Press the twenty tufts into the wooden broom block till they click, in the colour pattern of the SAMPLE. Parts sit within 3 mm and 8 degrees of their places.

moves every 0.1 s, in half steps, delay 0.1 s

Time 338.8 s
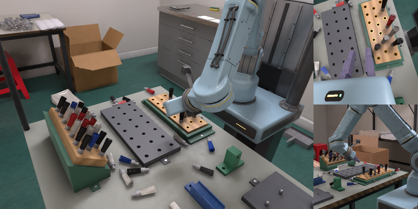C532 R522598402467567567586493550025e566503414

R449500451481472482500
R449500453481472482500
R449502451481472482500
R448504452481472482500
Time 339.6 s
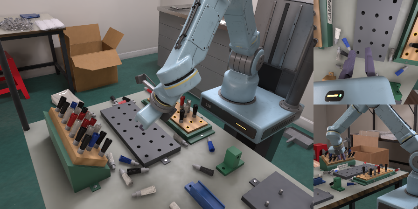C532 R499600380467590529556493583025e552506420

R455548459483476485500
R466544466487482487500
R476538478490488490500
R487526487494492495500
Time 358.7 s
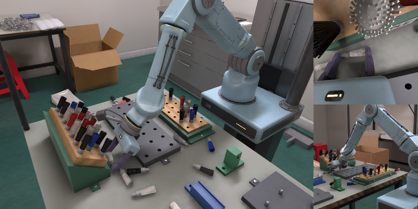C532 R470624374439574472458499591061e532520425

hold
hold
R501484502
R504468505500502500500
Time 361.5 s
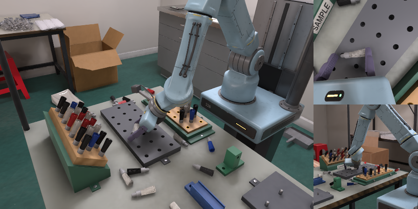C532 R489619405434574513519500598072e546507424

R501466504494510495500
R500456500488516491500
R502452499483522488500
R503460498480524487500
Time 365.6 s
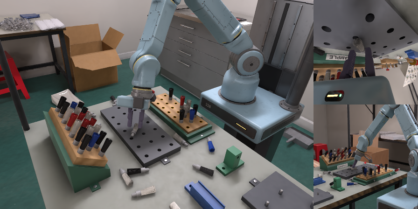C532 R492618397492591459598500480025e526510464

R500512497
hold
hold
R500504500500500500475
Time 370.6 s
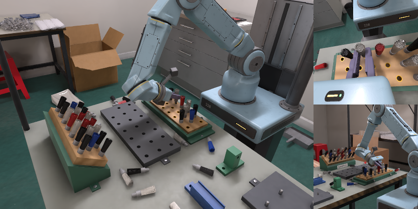C532 R529610439575544550556498417013e525519441

R500522500
R500524500
R500520500
R500520500
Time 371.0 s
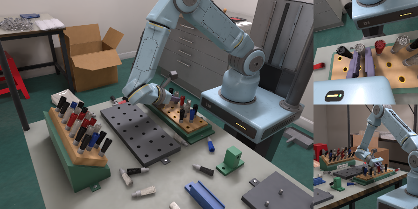C532 R529613439575543550556499417013e523521439

hold
hold
R500508500
R500500500
R500498500
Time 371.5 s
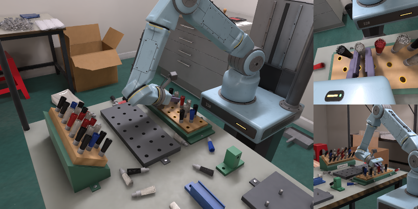C532 R529613439575543551556499417013e523521439

hold
hold
R502498499499500498512
hold
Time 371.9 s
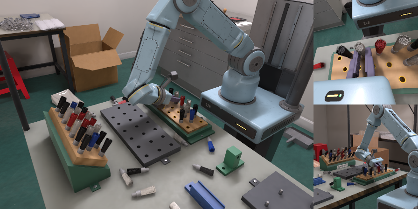C532 R529613439575544550556499417013e523521440

hold
hold
R500498497
R504492495501500502500
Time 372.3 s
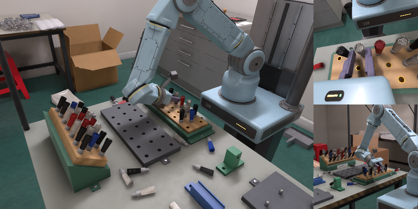C532 R529613439575543550556498417025e523521440

R504482495
R503466498
R500454500
R496448501500502500500
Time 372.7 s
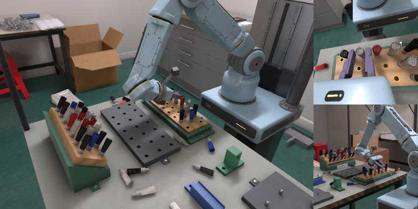C532 R530609438575544550556499417025e526518440

R485454504501508502500
R473466508500514503500
R459482512499522506500
R444492516500530507500
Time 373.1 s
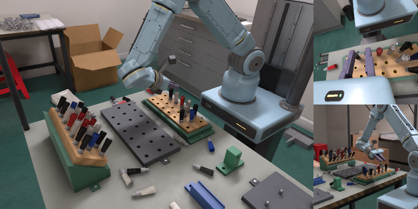C532 R525599439577545544550500413025e529512444

R436498519502534509500
R436502519500534510500
R436500519500534510500
R436500519499536508500
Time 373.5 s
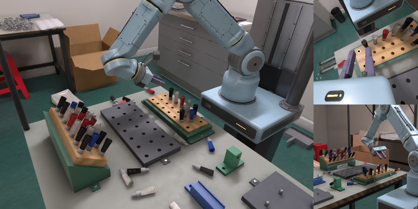C532 R512598443583551524526503404025e525515450

R436502519499536508500
R435502520500536510500
R435502520500534510500
R435500517500534510500
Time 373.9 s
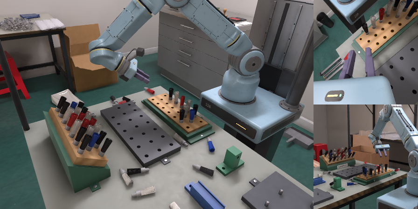C532 R498598448582556502500504400025e520519457

R433504518500536510500
R435512520500536510500
R435524520500534510500
R435538520500534510500
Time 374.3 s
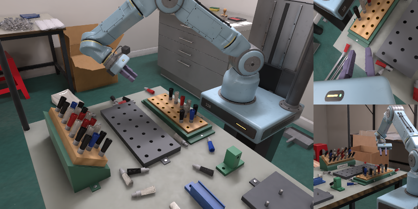C532 R485600451577562484477503403025e515525464

R439548519499534508500
R445550517499530508500
R457544513500524507500
R472536509501516504500
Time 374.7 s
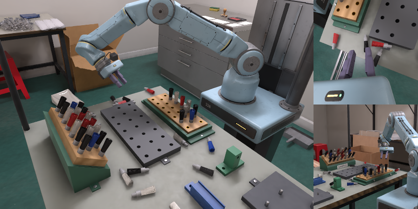C532 R471610456566567465452501412025e509535469

R484526505500510503500
R493512500
hold
R500500500
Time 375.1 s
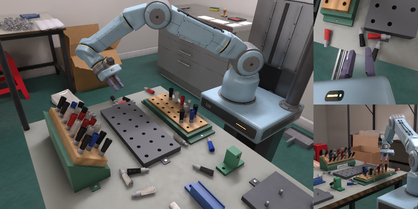C532 R467614457562568461447500415025e506539470

hold
R508508497
R519526488
R523536484
R522532486
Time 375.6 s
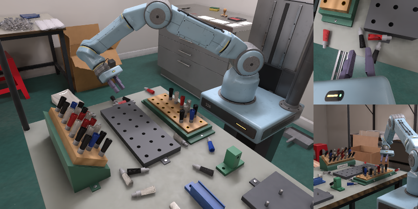C532 R469617456562568461447500415025e507539469

R518528491
R514526492
R508520494
R503510498
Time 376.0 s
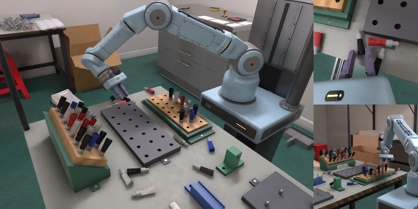C532 R473623453562568461447500415025e506539467

R500504500
R500502500500500500475
hold
hold
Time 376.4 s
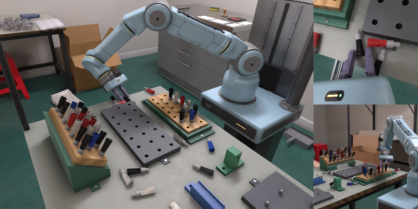C532 R474624453562568461447500415025e506540467

hold
hold
hold
hold
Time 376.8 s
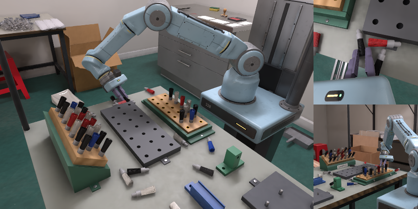C532 R474624453562568461447500415015e506540467

hold
R502482499501500502500
R505460496
R515442491508502507500
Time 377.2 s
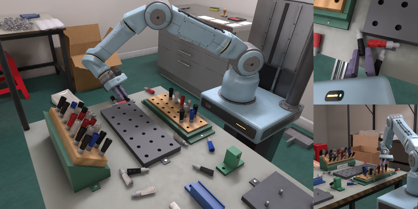C532 R474623453562568461447500415015e507539467

R528434484513504513500
R543428474517506519500
R552428470523508523500
R557428466527510525500
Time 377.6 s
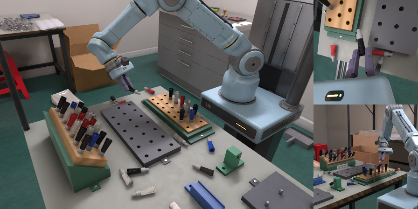C532 R480610450554576465444502417015e517522461

R557432466524510524500
R556442464524508524500
R556452464525508526500
R557468466527508525500
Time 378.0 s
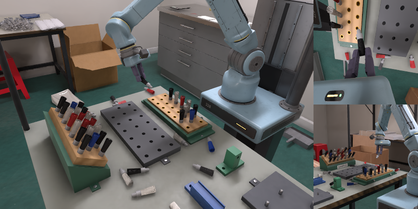C532 R494594441534592480437507423015e539501451

R557484466527508525500
R556494464525510526500
R557498466525510526500
R557500466525508526500
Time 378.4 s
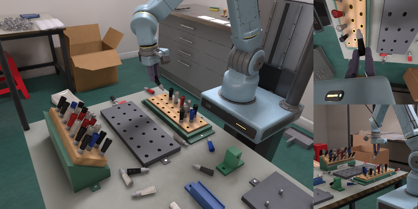C532 R504591434517598495431508428015e560490446

R556500464524508524500
R557500466524510524500
R557500466525510526500
R557500466525510526500
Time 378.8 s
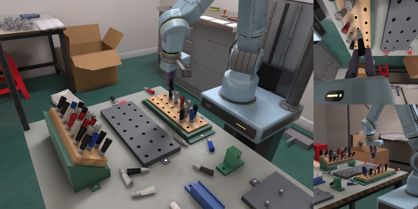C532 R518591426496599515425507435015e575486442

R556498464525510526500
R559498465527510525500
R559500465527510525500
R559506465525510526500
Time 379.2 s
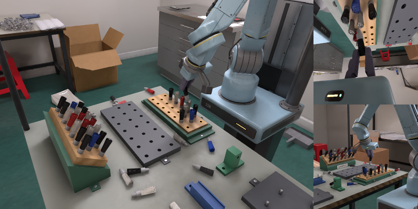C532 R531590418479591535419504441015e587486436

R556512467524510524500
R550522469521510521500
R539534475516508518500
R526542485513504513500
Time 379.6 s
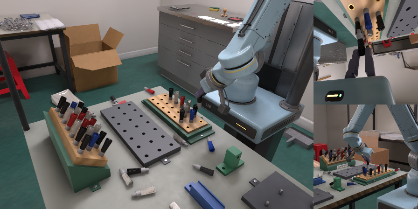C532 R542594412467579551415499447015e597491424

R518544491508502507500
R508538497502502503500
R502532499
R500518500
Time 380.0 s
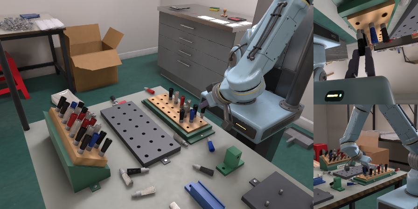C532 R545602410463574556414497448015e601498412

hold
hold
hold
R499504498
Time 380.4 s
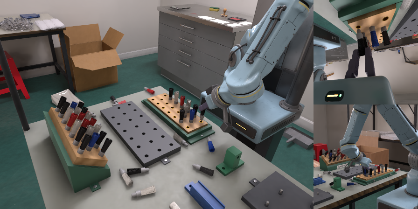C532 R545604410463575556414497448015e601499410

R499508498
R500510500
R501512502
R500514500
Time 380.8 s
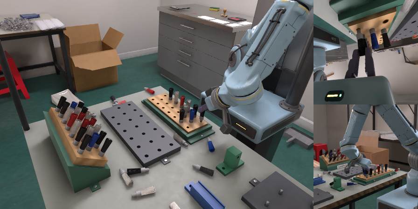C532 R545606410463575556414497448015e601500409

R500518500
R500520500
R500520500
R500518500
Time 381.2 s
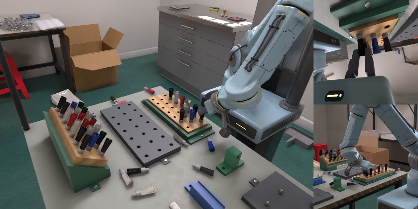C532 R545608410463574556414497448015e601502406

hold
hold
R500508500
R500500500
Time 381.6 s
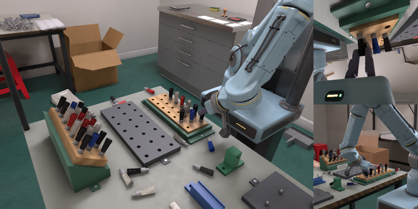C532 R545609410463574557414497448015e601503406

R500498500
hold
hold
R502498499498500501510
hold
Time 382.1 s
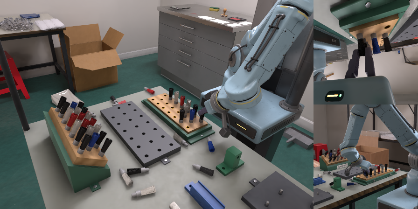C532 R545609410464574556414497448015e601502406

hold
hold
R499496498
R495492496502500499500
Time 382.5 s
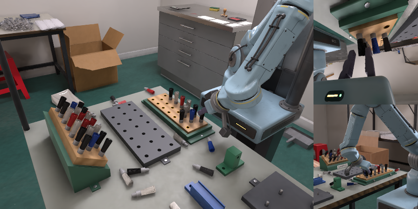C532 R545608410463574556415496448025e601502407

R493482498502500499540
R493472500500500500540
R484468505498498497540
R469470512494498495540
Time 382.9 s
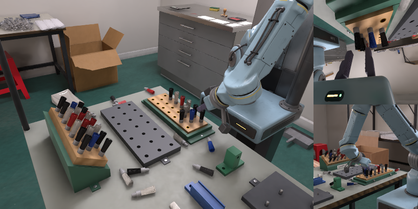C532 R543604409464575556415497448037e600500409

R446478519488496491500
R427488526486494488500
R415496530485494487500
R413498532483494485500
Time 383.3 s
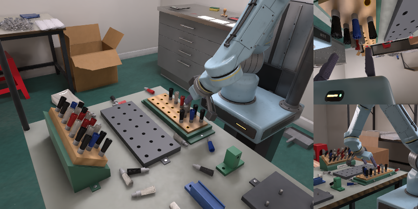C532 R530600414468582548416499445072e593495417

R415500530482494486500
R413500532482494486500
R415500530482494486500
R413500532482494486500
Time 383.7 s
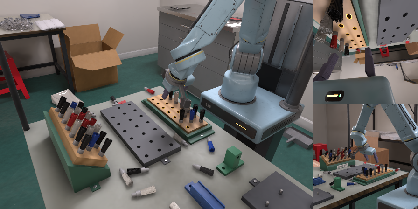C532 R512600421476590535419501442072e577493424

R415500530485494487500
R415500530483492485500
R413502532482492486500
R412506533482494486500
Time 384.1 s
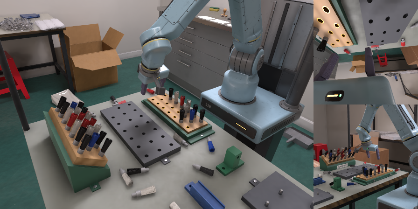C532 R496600427483596524421502438072e561495432

R413516532482494486500
R415528530482494486500
R419538529483494488500
R430542527486494488500
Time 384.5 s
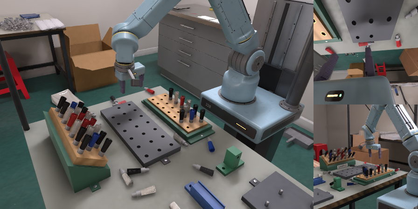C532 R475604434494599508424501434072e543501441

R443540521488494491500
R459536516492496493500
R478524507
R491510502497500500500
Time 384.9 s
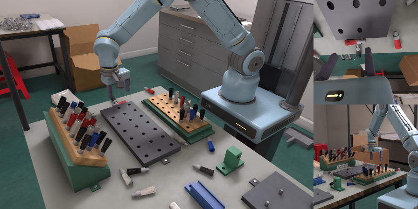C532 R464613439501600501427501432072e529511447

hold
hold
hold
R500522503500504500500e490510503
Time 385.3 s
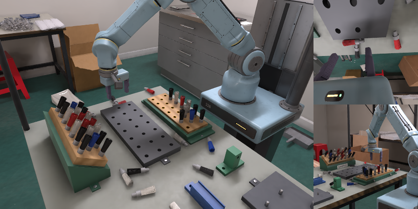C532 R463613439500600500427500432072e527512448

R500542503500506500500e481520502
R498548501e480524497
R499536498e484520495
R500530500e488516497
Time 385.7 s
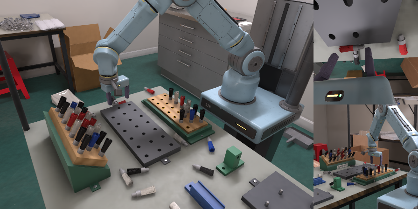C532 R463621439500600500425500434072e524516448

R500526500e489512499
R500516500e493508498
R500506500e497504500
Re500502500
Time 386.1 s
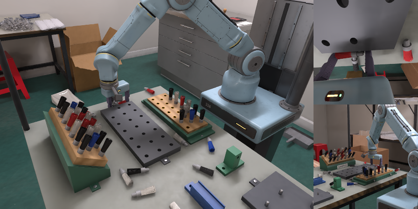C532 R463625439500600500425500434072e522519448

hold
R500500500500500500487
hold
hold
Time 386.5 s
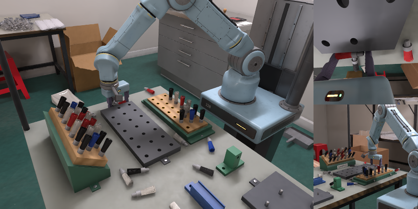C532 R463626439500600500425500434063e522519448

R500500500500500500493
hold
hold
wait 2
R500480500
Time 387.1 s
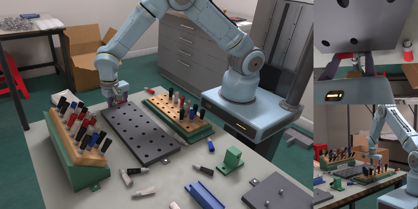C532 R463626439500600500425500434061e522519448

R503460498500496500500
R508448491500490500500
R513452485500482500500
R520464480500474500500
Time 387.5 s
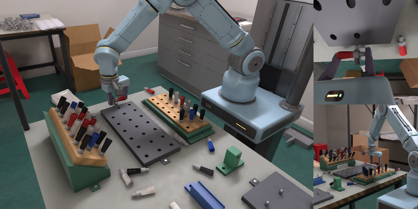C532 R464619438500600500427500431061e525515448

R524478476500466500500
R526492472502464499500
R526498472500464500500
R528504471500462500500
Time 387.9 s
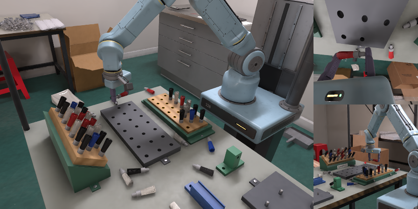C532 R469613433500600500445500416061e530510448

R528508474500464500500
R524518476500468500500
R521526479500472500500
R515530483500480500500
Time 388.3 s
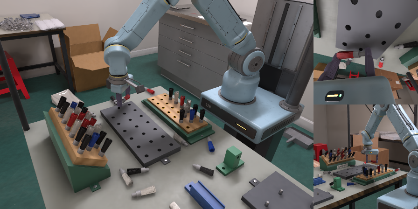C532 R474615427500600500470500405061e531509447

R509528488500486500500
R505522496
R502514499
hold
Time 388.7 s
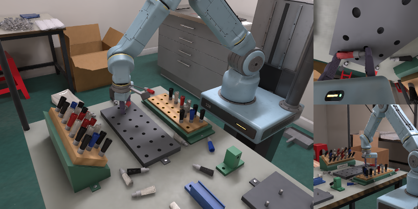C532 R477620425500600500481500402061e530511446

R500504500
hold
hold
R500504500500500500511
hold
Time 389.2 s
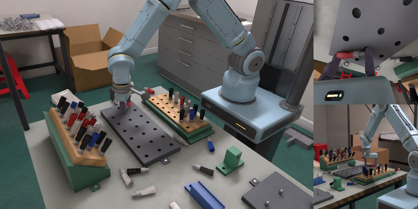C532 R477621425500600500481501402061e530511446

hold
hold
R500502497
R498498494
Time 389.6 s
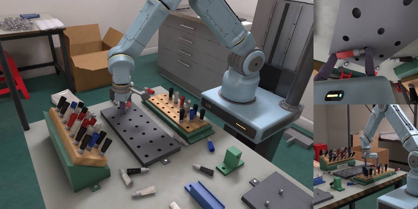C532 R477621425500600500481500402072e530511446

R500484493498496501500
R500464500500488503500
R502452506498478504500
R505448506496470505500
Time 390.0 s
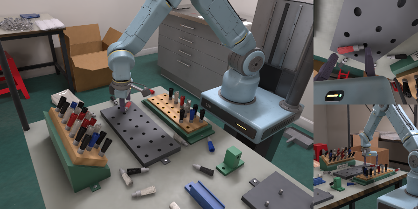C532 R477617424499600500485500401072e531509446

R506452508495466506500
R506464508495464506500
R503480508495466506460
R505490509495464506460
